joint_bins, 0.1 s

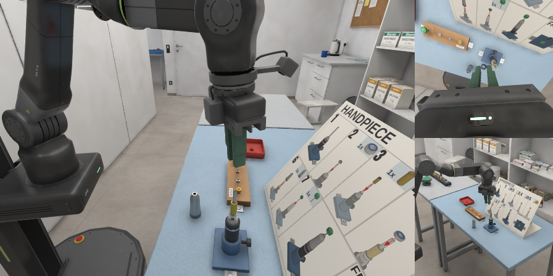R joints 30 43 51 4 82 -40, 584 -353 1054, 10 3 -99, 18 -98 -1, 14. Torso joints 425. Camera 486 -666 1254, 13 88 -45, 99 -15 0

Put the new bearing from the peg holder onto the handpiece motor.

130 130 130 125 123 134 0 128
